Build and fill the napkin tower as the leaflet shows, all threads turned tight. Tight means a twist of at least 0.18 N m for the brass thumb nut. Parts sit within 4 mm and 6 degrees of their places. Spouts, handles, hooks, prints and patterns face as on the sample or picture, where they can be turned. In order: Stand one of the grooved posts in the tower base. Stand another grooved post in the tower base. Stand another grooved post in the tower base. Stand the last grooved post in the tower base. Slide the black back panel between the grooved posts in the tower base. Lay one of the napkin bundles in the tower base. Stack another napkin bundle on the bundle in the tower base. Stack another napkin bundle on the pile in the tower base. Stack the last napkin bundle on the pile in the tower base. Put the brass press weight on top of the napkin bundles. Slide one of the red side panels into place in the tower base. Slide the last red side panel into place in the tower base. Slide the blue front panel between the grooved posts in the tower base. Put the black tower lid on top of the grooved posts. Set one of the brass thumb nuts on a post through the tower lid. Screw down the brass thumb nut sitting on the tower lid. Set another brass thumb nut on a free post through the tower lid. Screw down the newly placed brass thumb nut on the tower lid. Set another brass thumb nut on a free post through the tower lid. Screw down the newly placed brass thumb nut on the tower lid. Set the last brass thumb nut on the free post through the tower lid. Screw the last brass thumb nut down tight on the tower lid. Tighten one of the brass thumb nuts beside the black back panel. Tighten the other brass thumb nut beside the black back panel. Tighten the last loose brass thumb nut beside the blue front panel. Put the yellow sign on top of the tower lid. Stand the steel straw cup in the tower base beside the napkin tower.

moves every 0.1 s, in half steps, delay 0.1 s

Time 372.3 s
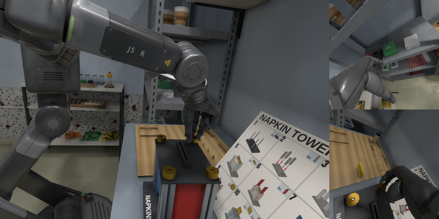C518 R526552361500600500566500575016t512531624i525561626m506563625r490541563l479539557e445487310 L420500569500600500411500453096t515512623i521394624m504394625r487393622l472396602e337499561

R503500501500564500500t507525491i497487495m500488494e488458508
R503500501500564500500t510528490i497486495m500486494r500500497l500500498
R502500499500564500500t512528489m499486493l500500498e500486504
R502500499500564500500t514528489m499484493r500501497l500500498
R503500496500568500500t511526489i497489496l500501498
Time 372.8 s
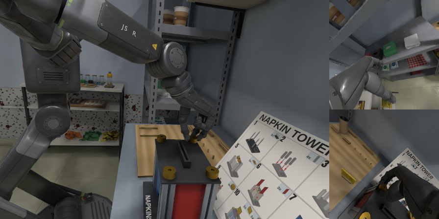C518 R526552362500600500596500530014t511532624i525557625m507566626r490540559l479539554e443478312 L420500570500600500411500453096t515512623i521394624m504394625r487393622l472396602e337499561

R504498496500570500500t511526490i497490496m498481492
R506498495500572500500i497491496m497480491r499501498
R505498493498572501500t513526490i497493497l500501499
R503500487496570502500t504521491i499496499m498478490
R496502487496566502500t496513494i499492497m498483493r500501499l500501499
